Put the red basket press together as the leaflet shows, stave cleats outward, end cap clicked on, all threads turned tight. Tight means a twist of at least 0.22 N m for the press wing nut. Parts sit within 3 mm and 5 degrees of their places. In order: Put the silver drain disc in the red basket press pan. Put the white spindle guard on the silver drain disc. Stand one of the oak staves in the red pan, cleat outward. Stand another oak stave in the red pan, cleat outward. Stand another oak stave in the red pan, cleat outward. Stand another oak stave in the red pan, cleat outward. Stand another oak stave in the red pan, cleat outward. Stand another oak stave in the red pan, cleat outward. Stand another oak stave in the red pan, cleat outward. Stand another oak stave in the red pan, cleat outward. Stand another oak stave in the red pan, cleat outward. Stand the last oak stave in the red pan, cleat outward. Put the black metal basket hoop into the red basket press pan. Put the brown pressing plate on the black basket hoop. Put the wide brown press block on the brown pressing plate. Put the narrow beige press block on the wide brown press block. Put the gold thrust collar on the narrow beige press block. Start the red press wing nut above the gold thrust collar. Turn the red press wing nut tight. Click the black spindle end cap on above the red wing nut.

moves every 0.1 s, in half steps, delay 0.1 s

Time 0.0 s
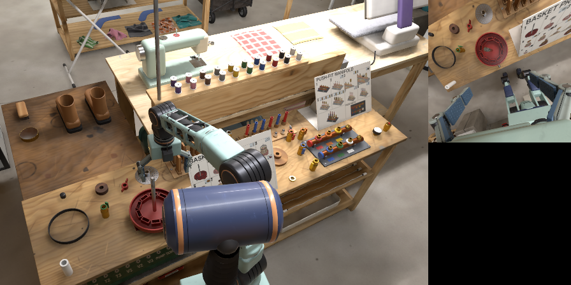C546 R481747444500600500594500534138e534657377

hold
B502498500
B509492500
B517483500
B524476500
B529472500
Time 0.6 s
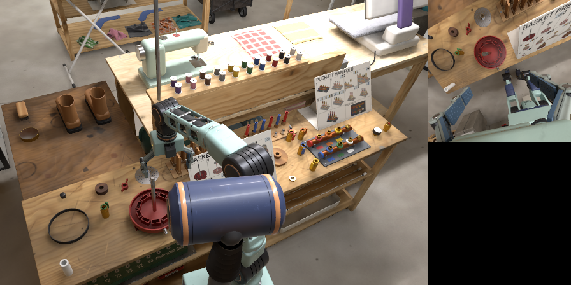C546 R485747453500600500594500534138e538657386

B531470500
B530471500
B527474500
B521479501
B513487501
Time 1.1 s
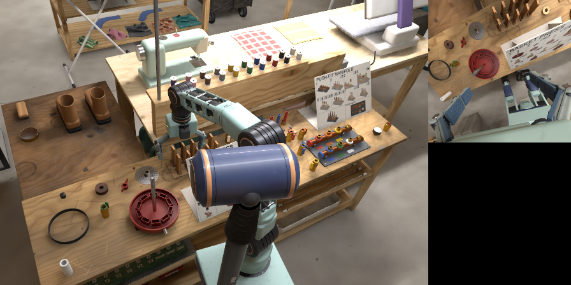C546 R493747471499600500594501534138e545657402

B505495500
hold
hold
hold
hold
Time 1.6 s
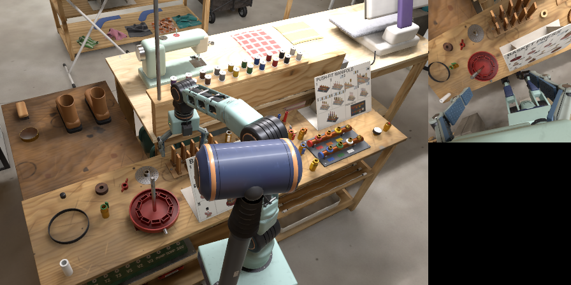C546 R494747473499600500594500534138e547657406

R483520517506508499491
R462542535514516498477
R446564550519520495500
R439578558526524495471
R434588563528526497500
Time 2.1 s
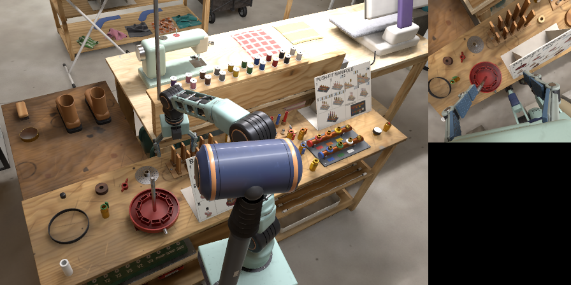C546 R486758482503599511597494522111e541659412

R432588563528526499483
R432588563529526501500
R432586565529524503478
R434586564531524503500
R434588563531524505481
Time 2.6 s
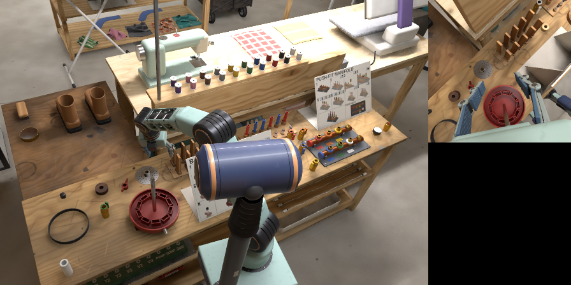C546 R466785501511593535599491492073e512674425

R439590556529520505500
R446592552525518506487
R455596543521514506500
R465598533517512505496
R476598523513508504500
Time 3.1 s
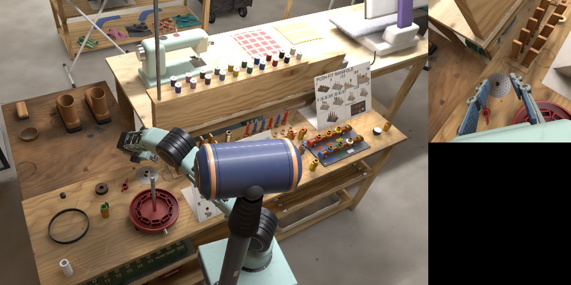C546 R454808513515585550597497475053e492693427

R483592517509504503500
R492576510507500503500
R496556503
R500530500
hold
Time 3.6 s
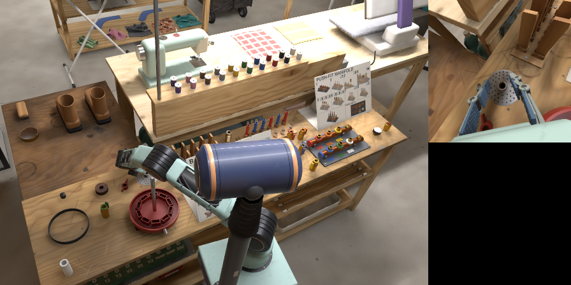C546 R450829516516583554596500472052e481711428

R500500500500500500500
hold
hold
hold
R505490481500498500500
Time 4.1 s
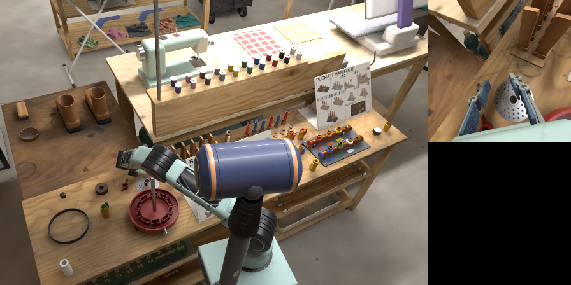C546 R450829516516583554596500472052e480712428

R507482462500496500500
R507482448500496500500
R509494448498496500500
R507510462498496500500
R505522481
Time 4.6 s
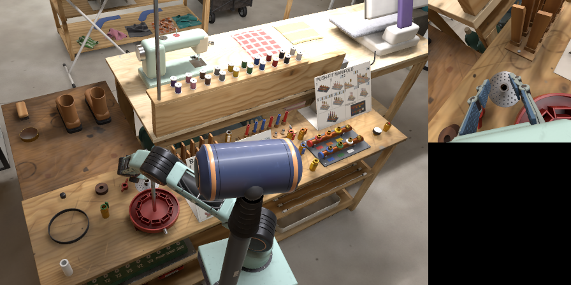C546 R452826505513583554597501476052e481706420

R501520494
hold
hold
R502500500
R500502500500500500494
R500514500
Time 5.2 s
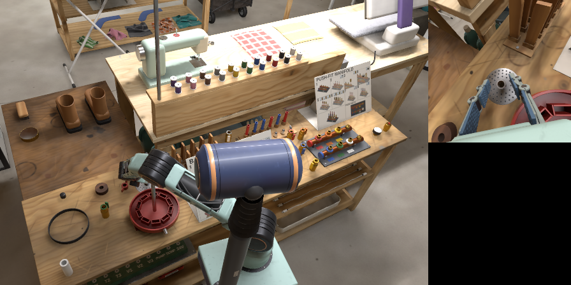C546 R453829503513583554597500476052e480707418

R500526500500500500488
R500532500
R500528500
R500516500
hold
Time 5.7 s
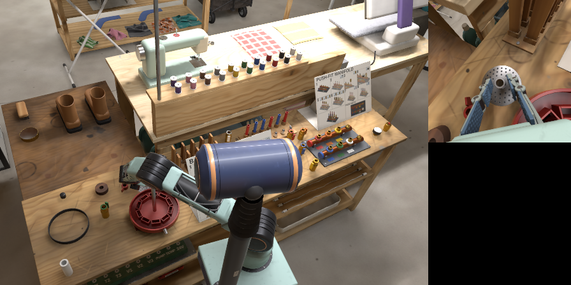C546 R453836503513583554597500476040e477712419

hold
R500500500500500500476
hold
hold
hold
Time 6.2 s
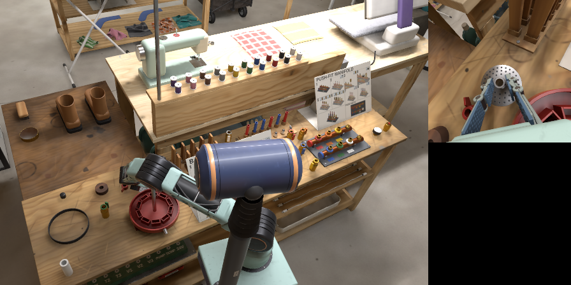C546 R453836503513583554597500476028e477712419

hold
hold
hold
hold
R500466500
R500432500
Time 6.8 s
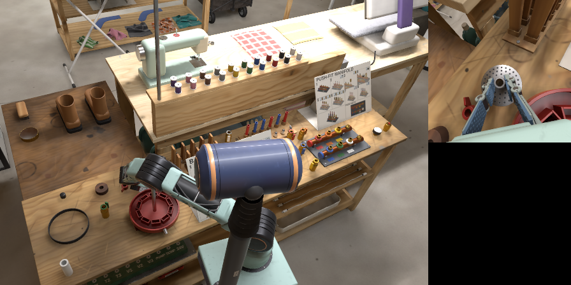C546 R453836503513583554597500476027e477712419

R502414498498500500500
R502408500
R502402498
R503400491
R505398483e548434483
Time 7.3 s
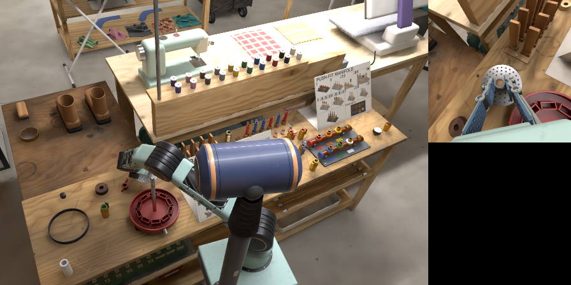C546 R453813503512583554597501477027e486695417

R508396476e551436481
R511394468e554438472
R513392457502502498500e559438465
R517392446502504498500e562440463
R521396435e568444458
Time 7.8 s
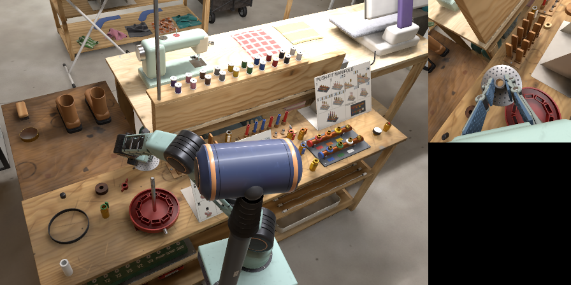C546 R455784495513583554597501477027e501677410

R526412420
R531432409500504498500
R532464405
R533496409502504498500
R524518431502504498500
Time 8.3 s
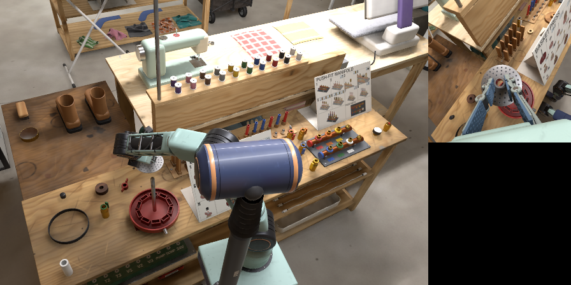C546 R463763473514583554597501475027e521663398

R514526455
R506518479
R501506492
hold
hold
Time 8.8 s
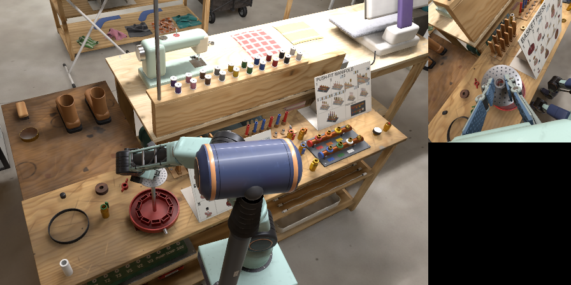C546 R467767462515582555596500473027e524662395

R500510500
R500520500
R498522500
R498522498
R500526498
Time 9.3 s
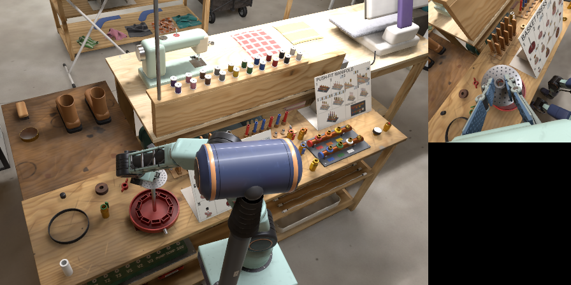C546 R466770462516582555596500473027e522663395

R500534500
R500554500
R500576500
R500586500
R500588498498500502500
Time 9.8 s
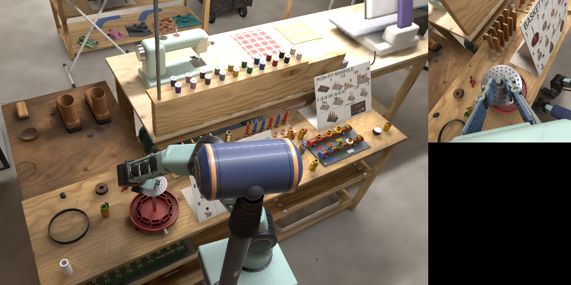C546 R466784462516582555596499473027e513667395

R500588498
R500590500
R500588500
R500586498
R502582498
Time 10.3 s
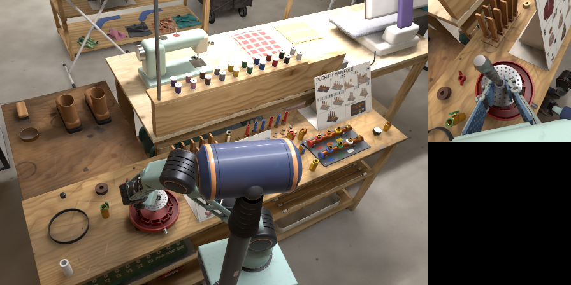C546 R466809462516583554596500472027e496680393

R500574500500498500500
R500556500
R500538500
R500518500
R500504500
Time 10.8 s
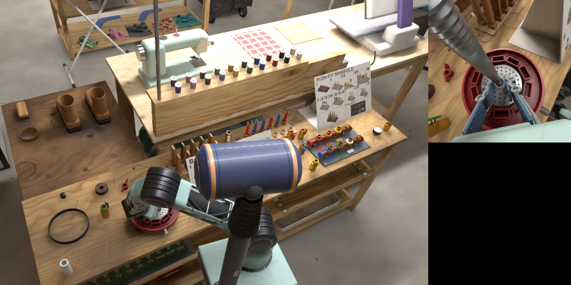C546 R466827462515582554596500473027e484693391

hold
hold
R500500500500500500517
hold
hold
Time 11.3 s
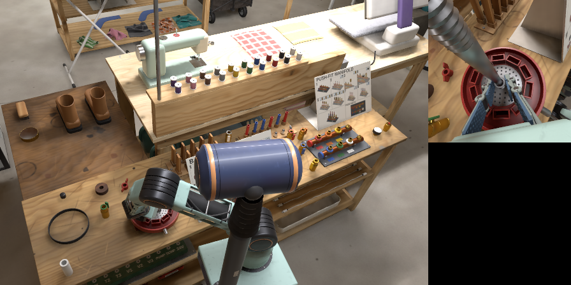C546 R466827462515583554596500473032e484694391

hold
hold
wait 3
R499470494
R493444483496500501500
R480450447490500502500
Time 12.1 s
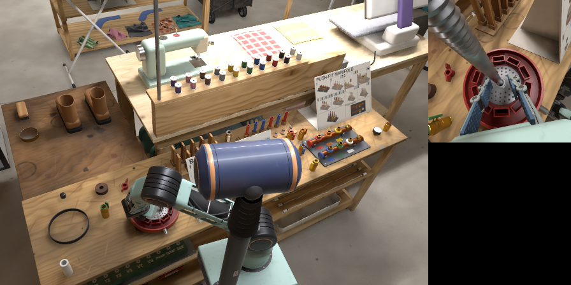C546 R466823461515583554596500473044e486691391

R468470412486500502503
R458482392484500503500
R458488388482500503504
R454492388481498505500
R446494390479498506500
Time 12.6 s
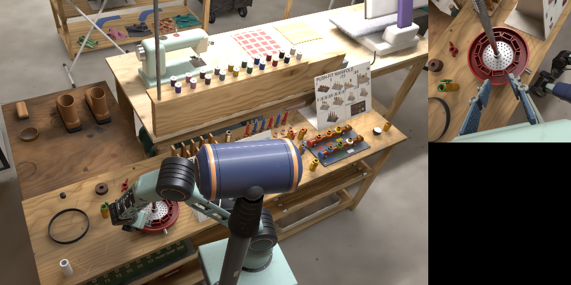C546 R456816436512590542597500474048e495681390

R435492398478500504500
R425492408478500504503
R413492420479498506500
R402492428479498506500
R394492442479500506500
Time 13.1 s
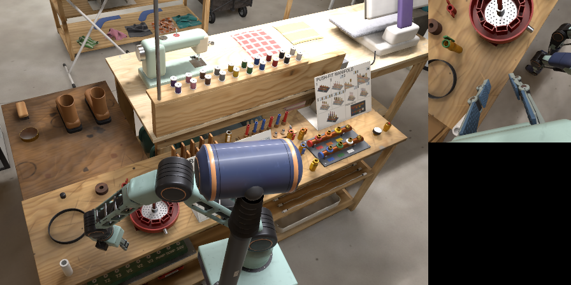C546 R436813410507597524597500475051e494682390

R390494454481500505503
R384494464481498505500
R387494467481498505500
R395496472483498507500
R410500475485498507500
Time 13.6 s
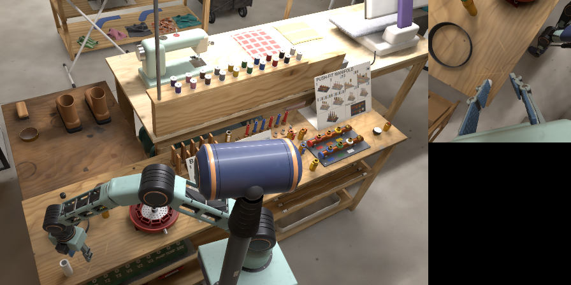C546 R403810398502600505597499477054e480700396

R438516483489500506500
R466532494494500503500
R485524497
hold
R500500500
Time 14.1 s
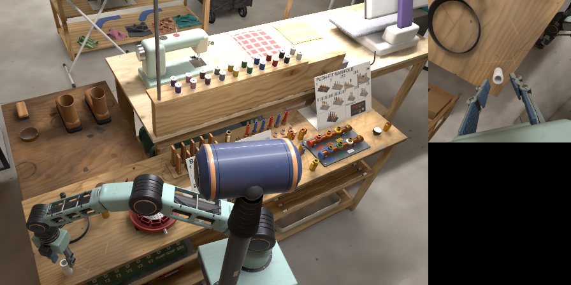C546 R394815395501600500597499477054e474711397

hold
R498504502500500502488
R496518503
R497532505498500500500
R496526503
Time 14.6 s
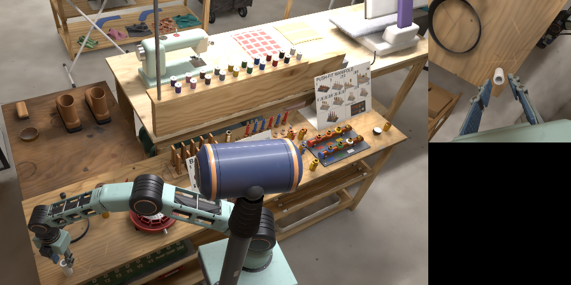C546 R394817395500600500597500477042e474711397

hold
hold
R500500500500500500476
hold
hold
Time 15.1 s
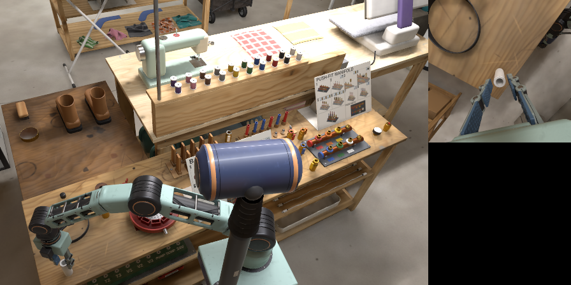C546 R393819396500600499597500477038e473713398

hold
hold
hold
hold
hold
R505470503
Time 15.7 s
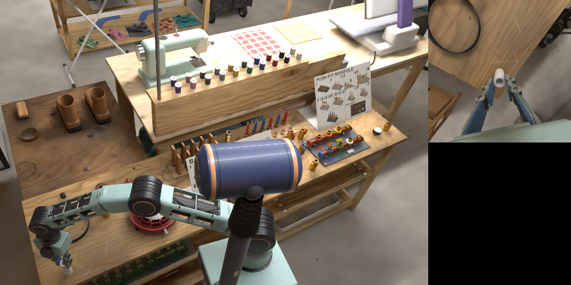C546 R393819396500600499597500477027e473714398

R512438510
R530418529e534432522
R546416545e546418530
R556412555500502498500e554416531
R561412556
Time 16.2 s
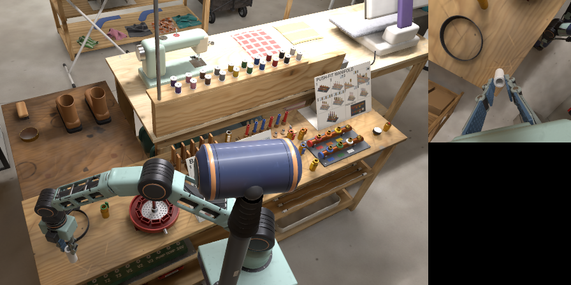C546 R402799404499600499597501477027e484694404

R563414558500502498500
R563414558
R565416559
R566418561
R568424563499502496500
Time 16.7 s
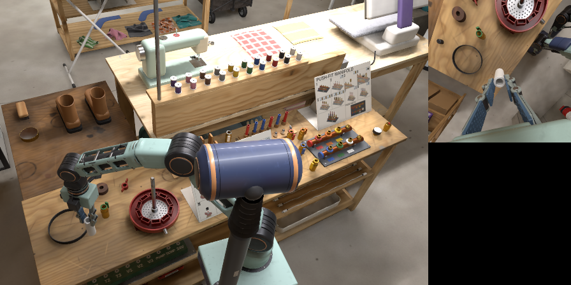C546 R418778419498600499597501476027e499679408

R571428567
R573436568500502498500
R575440570
R580448573
R583456577500502498500
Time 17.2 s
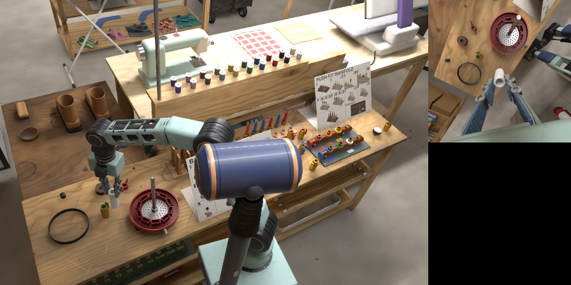C546 R441758439499600499597501475027e521665411

R585466578
R583472579
R575476570502502498500
R565482559
R549494546
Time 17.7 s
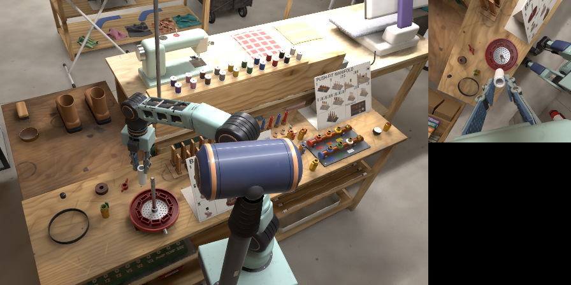C546 R461751457499600499596501473027e532661412

R532506533
R515508516
hold
R500500500
R500500500
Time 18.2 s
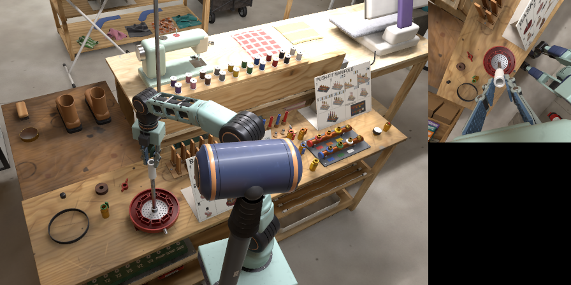C546 R467752463500600500596500473027e535660412

R500502500
R500510500
R500518500
R500520500500500502500
R500522500
R502536500
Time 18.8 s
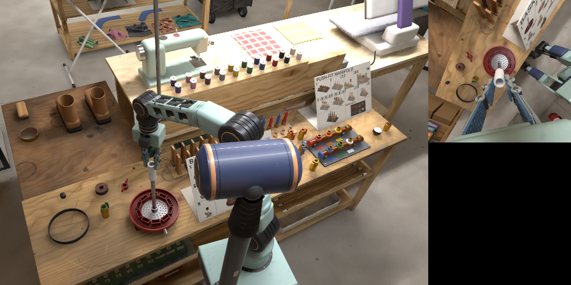C546 R467755463500600500596500473027e534661413

R500556500
R498572500
R500584500
R500588500500500500500
R500588500
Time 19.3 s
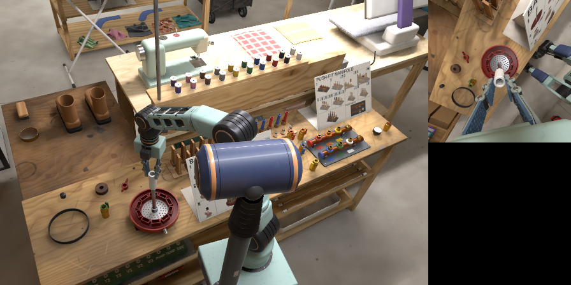C546 R467772463499600500596500473027e530663416

R500588498
R502588498
R502580500
R500572500
R500556500
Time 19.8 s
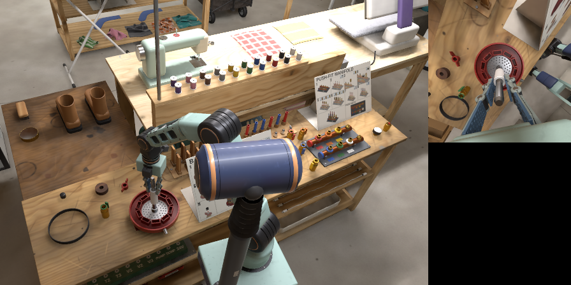C546 R467796463500600500596500473027e520669424

R500538500
R500516500
hold
R500502500
hold
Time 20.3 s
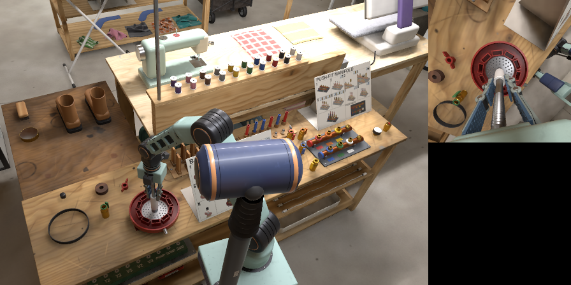C546 R467805463499600500596501473027e516672427

R500502500500500500519
hold
hold
hold
hold
hold
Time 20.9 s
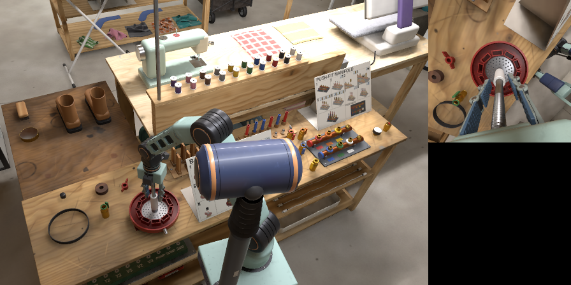C546 R467805463499600500596501473046e516672427

R501472506500498500500
R505446517500494500496
R519456549500480500500
R531482584500468500494
R537500605498462498500
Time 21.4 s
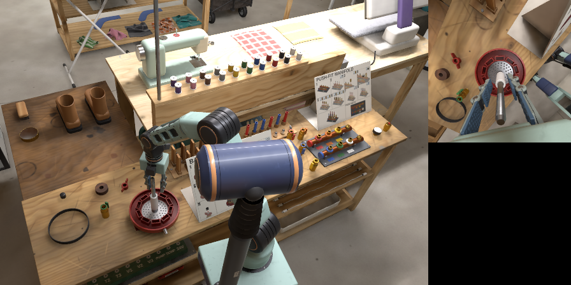C546 R469797471499600500599501483040e520670427

R540504611500458498497
R538506611500458500500
R538508609502458500496
R540508609502458500500
R537508605502460500500
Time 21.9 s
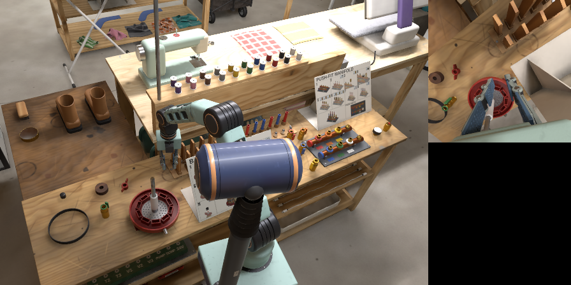C546 R480798501500600499597500523031e525677443

R533508596500464500500
R528512580500470500500
R520524555502480500500
R511534528502488502497
R502524510
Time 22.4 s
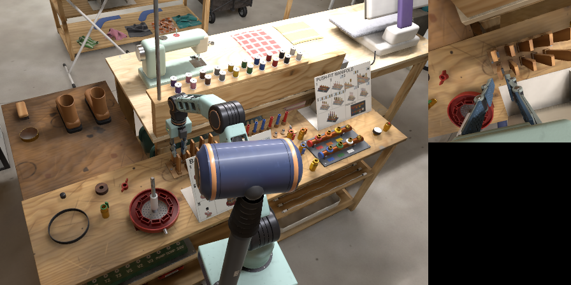C546 R488802522500600499588500548031e529688458

hold
R498498498502500500500
R500500498
hold
hold
hold
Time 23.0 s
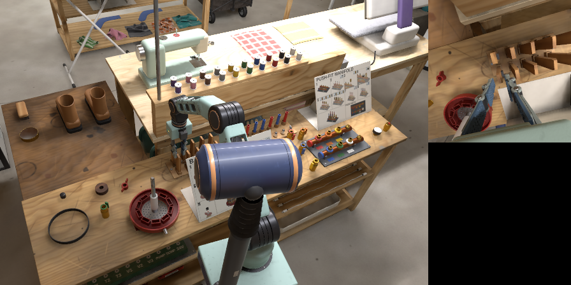C546 R488804523500600500587500549028e529690459

R500516500500500500497
R500532502500500500496
R500538502
R500532502
R500518500
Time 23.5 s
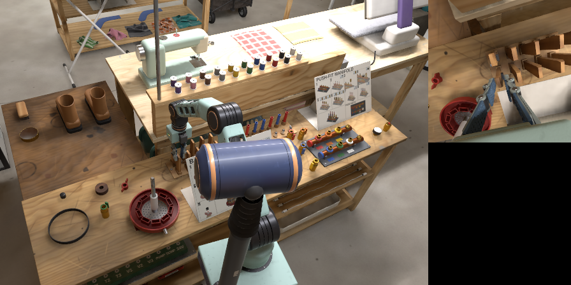C546 R488811523500600500587500549024e528692461

hold
R500500500
R500500500500500502476
hold
hold
hold
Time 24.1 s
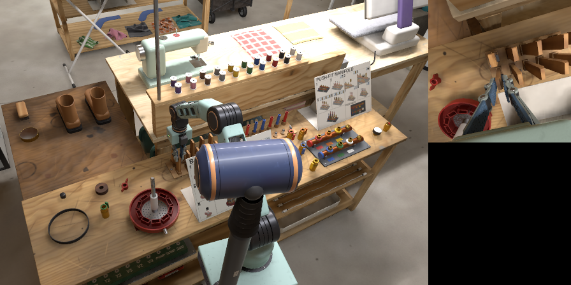C546 R488812523499600500587501549012e528693462

hold
hold
hold
hold
R500466500
R495432497500496500500
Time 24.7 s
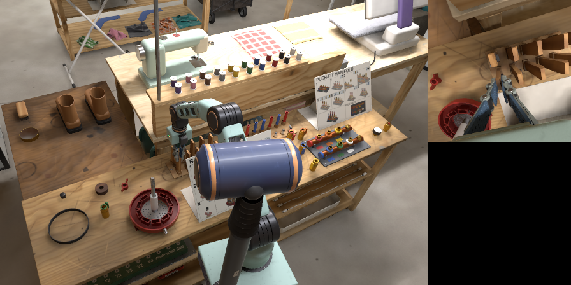C546 R488812523499600500587501549011e528693462

R479418487500478500500
R462428478500456498500
R446450473500442498500
R441474468500436500500
R439490466500432500500
